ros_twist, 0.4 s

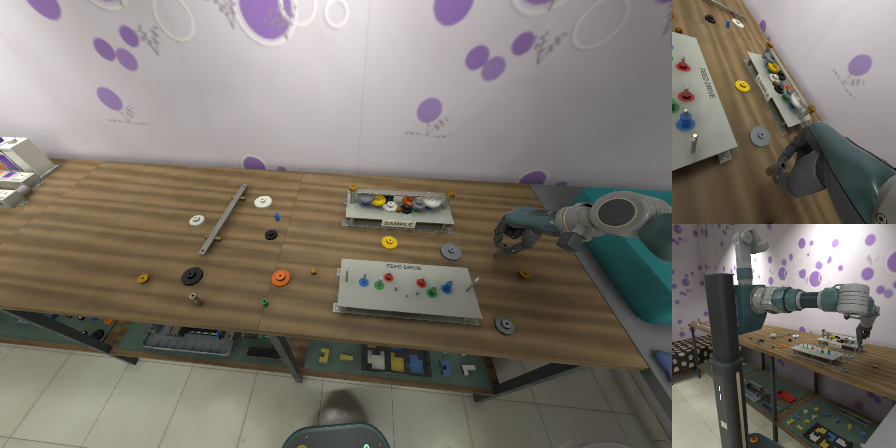R 461 -438 110, 1 1 -100, 90 43 1, 2, tips 15 35 124, 16 58 125, 7 45 65, -10 41 57, -22 41 52. Base. Camera 130 -12 592, 67 -5 -74, -7 -100 0

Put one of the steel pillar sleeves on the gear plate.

twist: {linear: {x: -0.120, y: 0.152, z: 0.101}, angular: {x: 0.00, y: 0.00, z: 0.00}}
gripper: {position: 0.000}
thumb: {thumb_x: 0.000, thumb_y: 0.000, thumb_z: 0.000}
index: {index_x: 0.000, index_y: 0.000, index_z: 0.000}
middle: {middle_x: 0.000, middle_y: 0.000, middle_z: 0.000}
ring: {ring_x: 0.000, ring_y: 0.000, ring_z: 0.000}
little: {little_x: -0.001, little_y: 0.002, little_z: -0.004}
cmd_vel: {linear: {x: 0.000, y: 0.000}, angular: {z: 0.000}}
